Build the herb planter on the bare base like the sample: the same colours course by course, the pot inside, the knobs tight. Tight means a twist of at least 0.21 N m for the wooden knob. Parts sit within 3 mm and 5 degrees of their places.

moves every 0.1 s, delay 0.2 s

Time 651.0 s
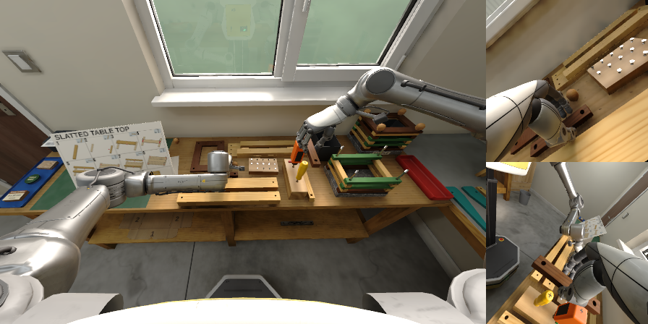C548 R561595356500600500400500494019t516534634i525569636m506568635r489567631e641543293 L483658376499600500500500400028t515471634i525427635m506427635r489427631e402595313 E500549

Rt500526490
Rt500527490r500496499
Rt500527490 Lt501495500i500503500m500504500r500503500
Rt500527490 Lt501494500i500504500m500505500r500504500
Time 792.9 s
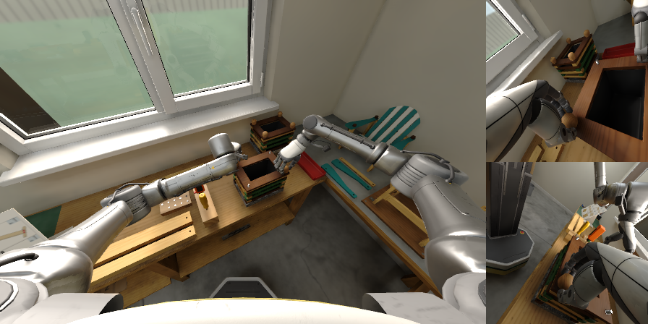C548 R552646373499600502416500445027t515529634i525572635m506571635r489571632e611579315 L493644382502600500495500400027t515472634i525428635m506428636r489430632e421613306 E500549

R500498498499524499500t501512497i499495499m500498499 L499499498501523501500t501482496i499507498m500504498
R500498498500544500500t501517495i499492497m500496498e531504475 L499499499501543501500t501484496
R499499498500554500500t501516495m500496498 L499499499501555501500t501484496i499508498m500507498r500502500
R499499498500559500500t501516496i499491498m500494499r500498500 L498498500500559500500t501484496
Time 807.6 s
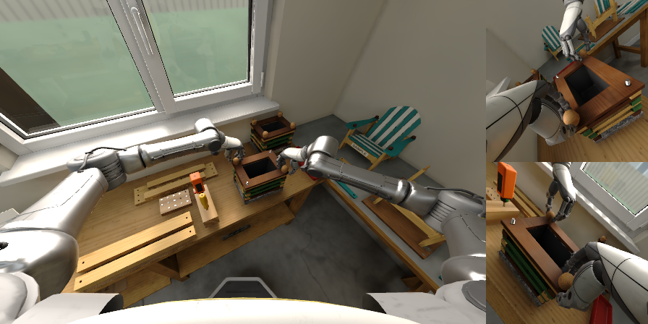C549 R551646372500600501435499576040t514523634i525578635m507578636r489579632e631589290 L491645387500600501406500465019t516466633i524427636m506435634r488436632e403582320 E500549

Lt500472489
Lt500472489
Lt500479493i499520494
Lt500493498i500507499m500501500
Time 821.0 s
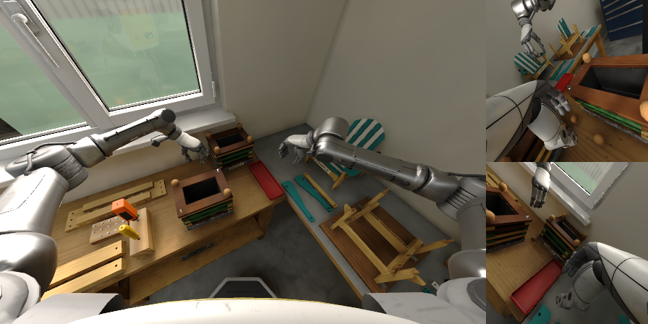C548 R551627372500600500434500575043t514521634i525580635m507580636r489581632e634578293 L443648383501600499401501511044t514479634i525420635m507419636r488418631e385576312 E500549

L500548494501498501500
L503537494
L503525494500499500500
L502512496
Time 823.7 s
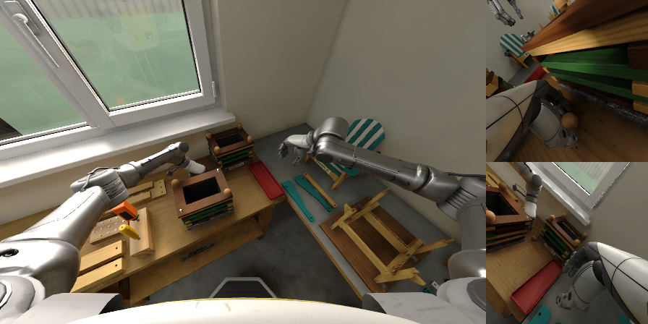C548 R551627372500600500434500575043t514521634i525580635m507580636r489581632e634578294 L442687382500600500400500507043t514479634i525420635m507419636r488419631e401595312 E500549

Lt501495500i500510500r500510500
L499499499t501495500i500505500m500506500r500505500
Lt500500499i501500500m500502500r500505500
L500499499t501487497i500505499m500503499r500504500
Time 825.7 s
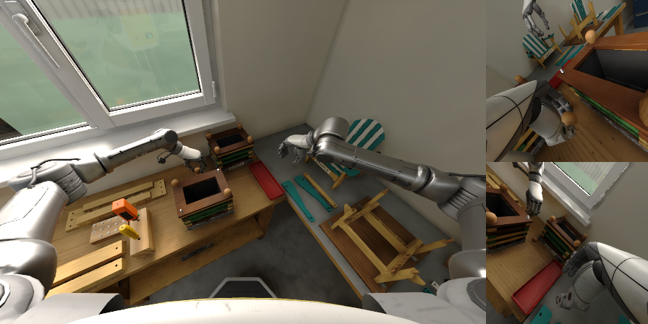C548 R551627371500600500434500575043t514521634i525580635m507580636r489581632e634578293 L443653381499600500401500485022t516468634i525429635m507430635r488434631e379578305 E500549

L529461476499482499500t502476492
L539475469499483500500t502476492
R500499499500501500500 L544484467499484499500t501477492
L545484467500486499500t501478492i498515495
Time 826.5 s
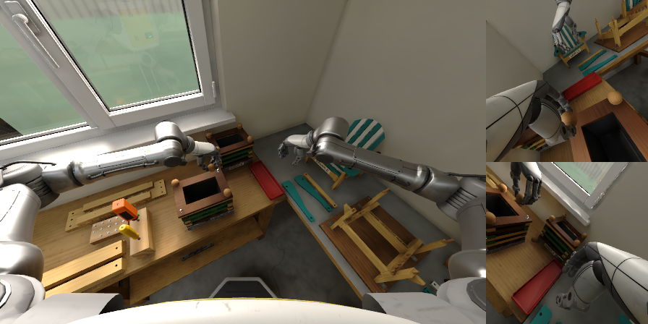C548 R551627371500600500435500576043t514521634i525580635m507580636r489581632e634579294 L468630363500600500416500446022t516467634i524429635m506430635r488434631e373575301 E500549

L503496497t501478493
Lt501478492
Lt501478492
Lt500478492
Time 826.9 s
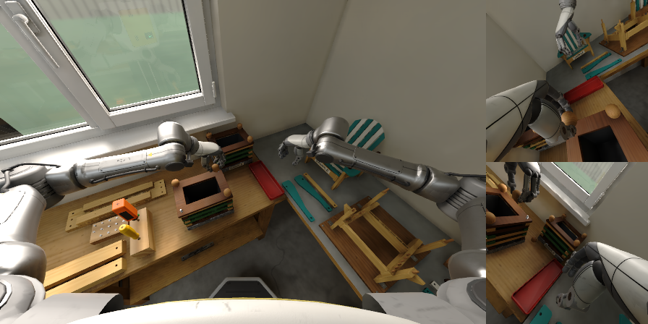C548 R551627372500600500435500576043t514521634i525580635m507580636r489581632e634579294 L472627360500600500418500442022t516468634i524429635m506430635r488434631e374577301 E500549

Lt501477492i499516495m500508497
Lt501476492
L500500498t501475491i498517495
Lt500476492
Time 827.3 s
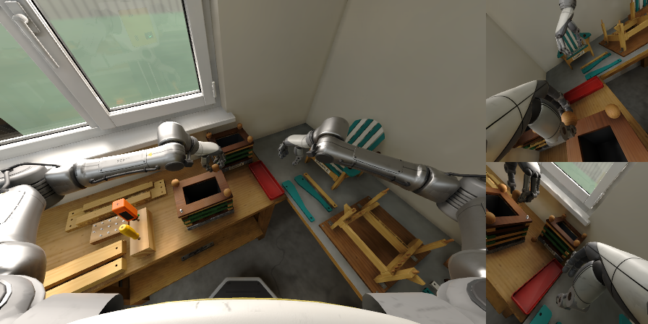C548 R551627372500600500435500576043t514521634i525580635m507580636r489581632e634579294 L472627360500600500418500442022t516467634i525429635m506430635r488434631e374577301 E500549

Lt500476492i498516495
Lt500477492
Lt500477492
Lt500478493i498515495m501507497 B500501504
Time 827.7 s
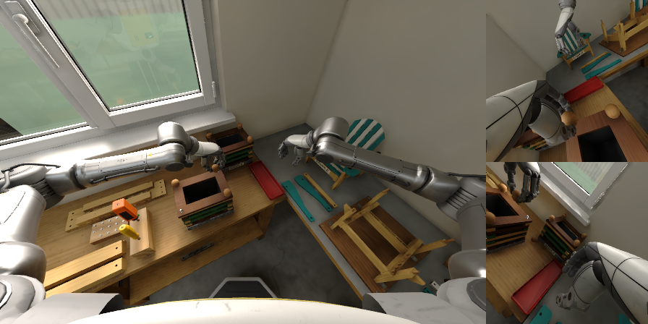C548 R551627372500600500435500576043t514521634i525580635m507580636r489581632e634579294 L472627360500600500418500442022t516467634i525429635m506430635r488434631e374577301 E500549

Lt500479493 B499502514
Lt500479493 B498504530
Lt499486496i498511497m500505498 B498507546
Lt499485496 B497509559
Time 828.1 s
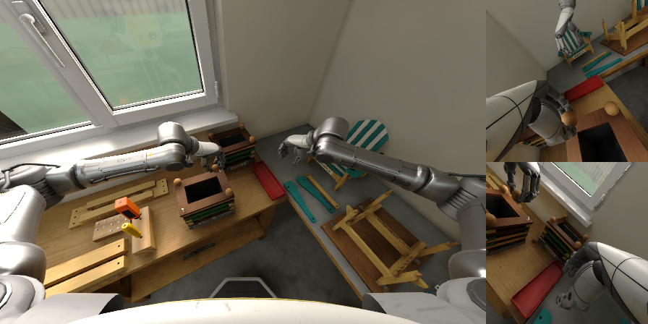C548 R551627371499600500435500576043t514521634i525580635m507580636r489581632e633579293 L471627360500600500418500442022t516468634i525429635m507430635r488434631e373577301 E500549

L496500499t499485496 B496511568
Lt499484496 B496512574
L499499498500500500500t499484496 B496512576
Lt499484495 B496511573
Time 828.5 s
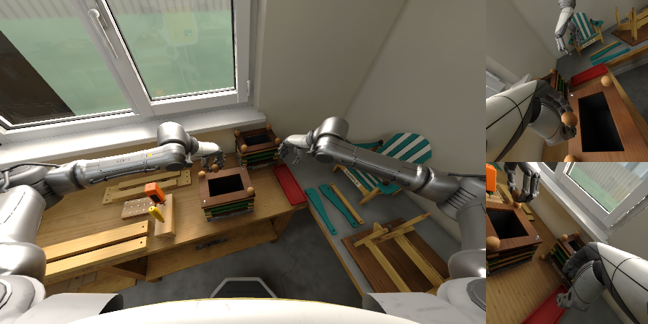C548 R551627371500600500435500576043t514521634i525580635m507580636r489581632e636579290 L471628360500600500418500442023t515469634i525429635m507430635r488434631e377577304 E500549

L501499499t499484495m500504499 B496510565
Lt499485495i499510497 B497508555
Lt499485496 B498506541
Lt499484495i499511497m500505498 B499504525
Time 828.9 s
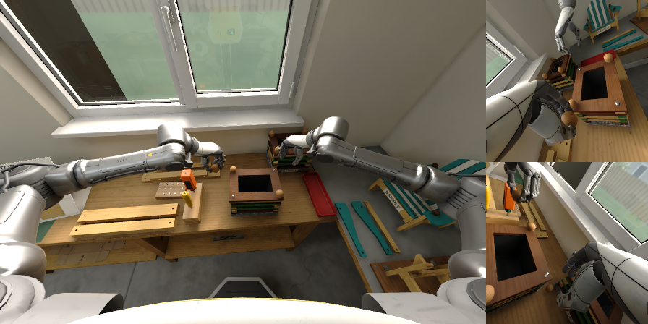C548 R551627371500600500435500576043t514521634i525580635m507580636r489581632e636578291 L472628360501600500418500442023t515468634i525429635m507430635r488434631e377577304 E500549

Lt499483495
Lt499483495
Lt499483495
Lt499483495
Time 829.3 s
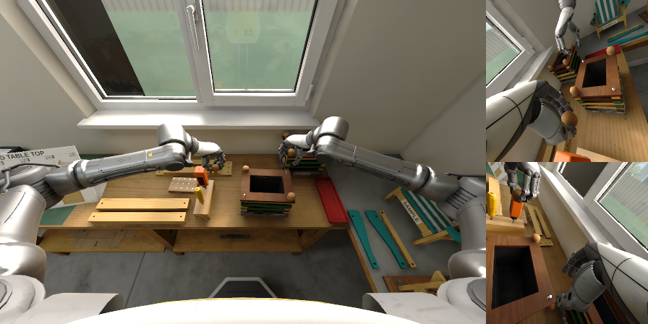C548 R551627372500600500435500576043t514521634i525580635m507580636r489581632e634578294 L472628360501600500418500442022t515468634i526429635m507430635r488434631e375577301 E500549

Lt499483495
Lt499484495
Lt499484495
Lt499483495
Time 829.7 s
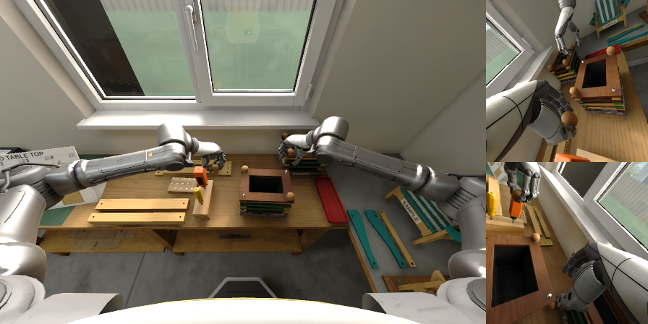C548 R551627372500600500435500576043t514521634i525580635m507580636r489581632e634579294 L472628360500600500418500442022t515468634i526429635m507430635r488434631e374577301 E500549

Lt499483495i498512496
Lt499483495
Ri500501500m500501500r500501500 Lt499483495
R501500502502495501500t500499500 Lt499483495
R503501505504488502500 Lt499482494
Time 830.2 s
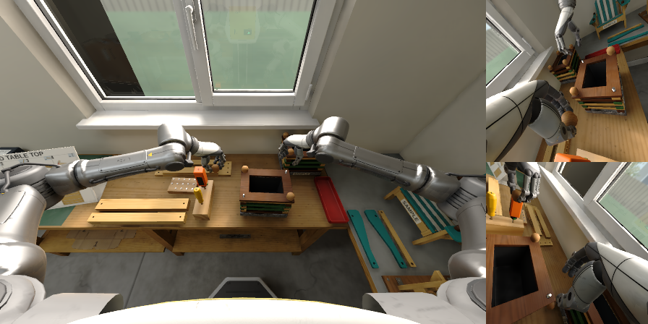C548 R551627372500600500435500576043t514521634i525580635m507580636r489581632e634579294 L472628360500600500418500442022t515468634i525429635m507430635r488434631e374577301 E500549

R506502509506481504500 Lt499482494
R509503513508475505500 Lt499482494
R510505515510472505500 Lt499482494i498513496m500506498
R510506516512471504500 Lt500481494
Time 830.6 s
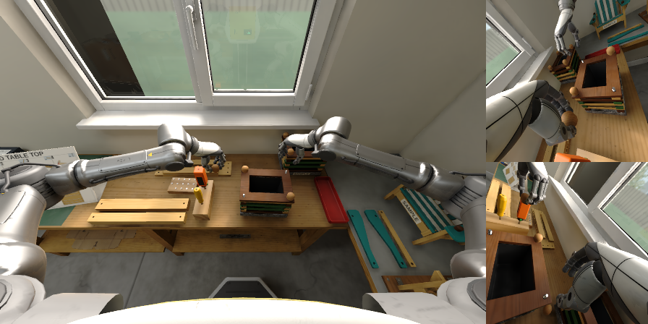C548 R552628374497600504424495565045t514520634i525581635m507581636r489582632e635576293 L472627360500600500418500442022t516468634i525429635m507430635r488434631e374577301 E500549

R509508515513471502500 Lt500481494
R508510515513471501500 Lt500481494
R508521513512474501500 Lt500481494
R506531512511477501500 Lt500481494
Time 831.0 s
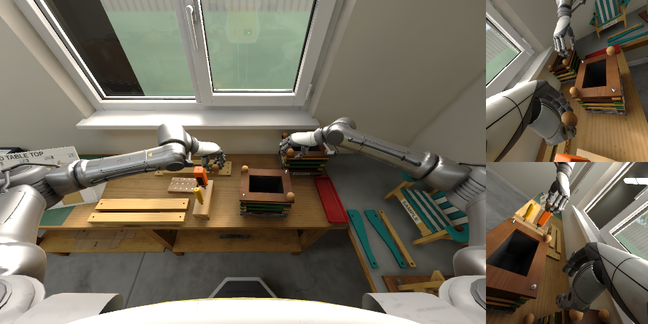C548 R556631382486597518404482524045t514520634i525581635m507581636r489582632e633574297 L472628360500600500418500442022t516468634i525429635m507430635r488434631e374577301 E500549

R505540508507485500500 Lt500481494
R503542505 Lt500481494
R504544502501499499500 Lt500481494
R507543501 Lt500481494
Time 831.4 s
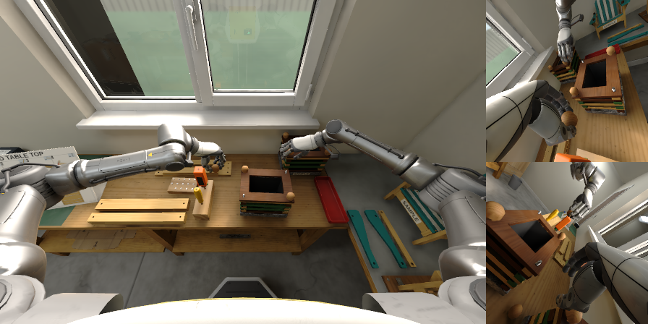C548 R558644387479594525402480495045t514520634i525581635m507581636r489582632e626584300 L472628360500600500418500442022t516468634i525429635m507430635r488434631e374577301 E500549

R511542499 Lt500481494
R513540497 Lt500481494
R512533495e489513500 Lt500481494
R510524494 Lt500481494
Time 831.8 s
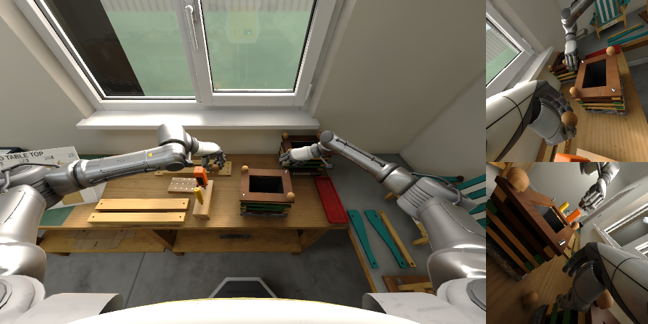C548 R561660388479594526402480494045t514520634i525581635m507581636r489582632e621591300 L472627360500600500418500442022t516468634i525429635m507430635r488434631e374577301 E500549

R506512496 Lt500481494
Lt500481494
R500499499 Lt500481494
Lt500481494
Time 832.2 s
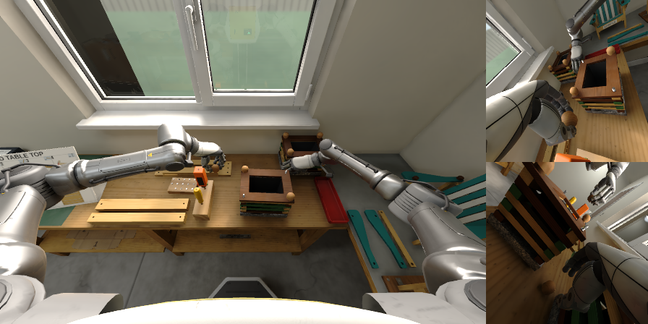C548 R565671386479594526402480495045t514520634i525581635m507581636r489582632e618596299 L472628360500600500418500442022t516468634i525429635m507430635r488434631e374577301 E500549

R499499499 Lt500481494
R494505501 Lt500481494
R488514503 Lt500481494
R487525503 Lt500481494
R491530502 Lt500481494
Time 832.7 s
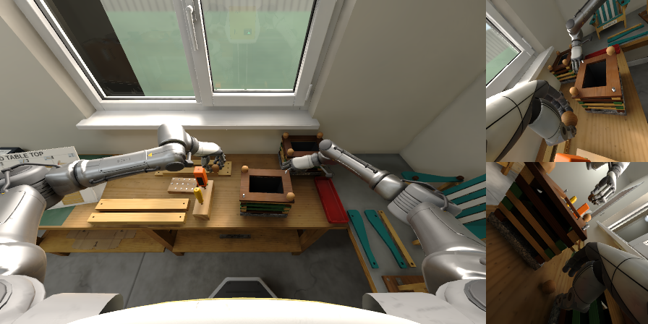C548 R565672387480594526402480495045t514520634i525581635m507581636r489582632e618596299 L472628360500600500418500442022t516468634i525429635m507430635r488434631e374577301 E500549

R496529499 Lt500481494
R499522498 Lt500481494i498514496
R500513498 Lt500481494
Lt500481494
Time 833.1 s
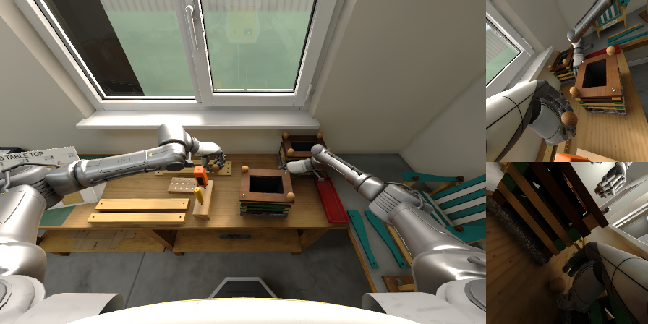C548 R561684388479594526402480494045t514520634i525581635m507581636r489582632e609602302 L472628360500600500418500442022t516468634i525429635m507430635r488434631e375577301 E500549

Lt500481495
Rt500501500i500499500m500498499r500498500 Lt500481495
R500500499t501504500i500496500m500494499r500495500 Lt500482495i498513496
Rt501508500i500492500m500491500r500492500 Lt500482494
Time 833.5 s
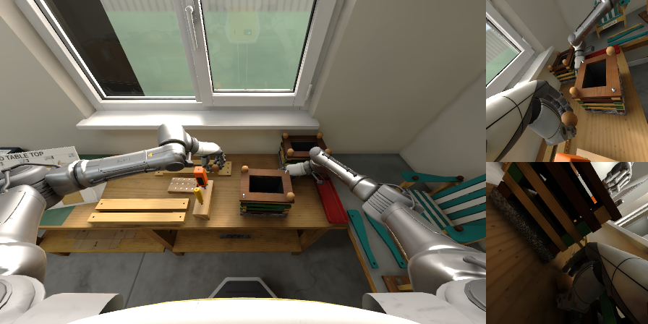C548 R561687388480594526402480494045t514520634i525581635m507581636r489582632e606603303 L472628360500600500418500442022t516468634i525429635m507430635r488434631e374577301 E500549

R500500499t502511500i500490500m500490500r500490500 Lt500483495i498512496m499505498
Rt502510500i500495500m500496500r500494500 Lt500484495
Rt500503500i500495500m500496500r500495500 Lt500484496
Rt500506498i499496499m500497499r500495500 Lt500484495
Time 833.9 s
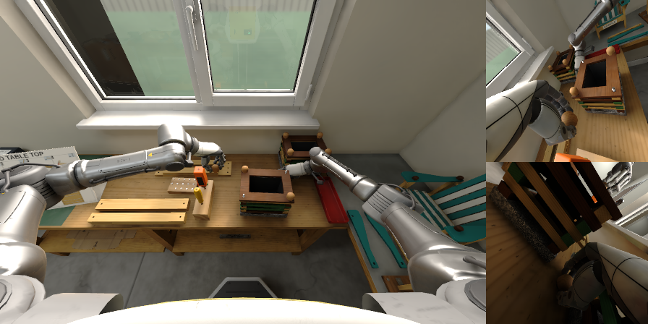C548 R561687388480594526402481495028t515528634i525572635m507572635r489572632e606603303 L472628360500600500418500442022t515468634i525429635m506430635r488434631e374577301 E500549

Rt501518494i498489496m500493497 Lt500483495
Rt503530489i498484494m499491496 Lt500483495
Rt502524492i499487496m499493497 Lt500482495
Rt501519494i499489497m500494498 Lt500482495
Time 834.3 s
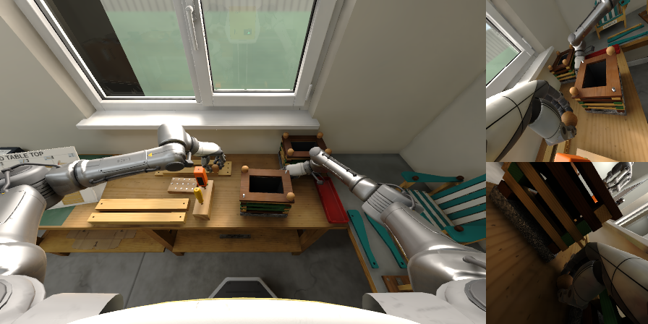C548 R561687388480594526402481495024t515530634i524570635m507570635r489567632e606603303 L472628360500600500418500442022t515469634i525429635m506430635r488434631e374577301 E500549

Rt501519494 Lt500482495
Rt501519494 Lt499483495
R500498499t501519494 Lt499483495
R500490499t501519494 L506501494500496500500t499483495
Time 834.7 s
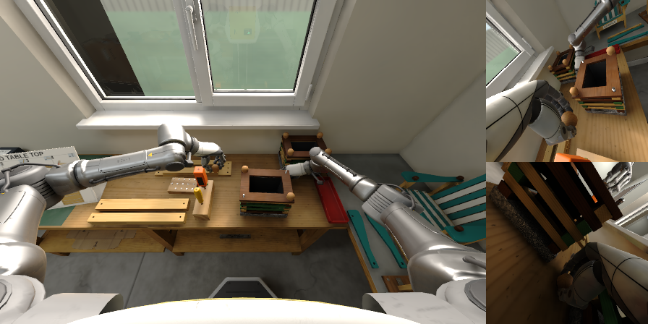C548 R561687388480594526402480495023t515531633i525570635m507570635r489566632e606603303 L472628360500600500418500442022t515468634i525429635m506430635r488434631e374577301 E500549

R501479499t501519494e513490500 L514503488500490500500t499483495
R506467498t501519494e522484497 L525506480500484500500t499481494i498513496
R511459497t500519494e525481495 L533507475500478501500t500478493i498514496
R515456495t501522493i498487496m500493498e526480493 L538509471500474501500t500476492i498516495m500506498
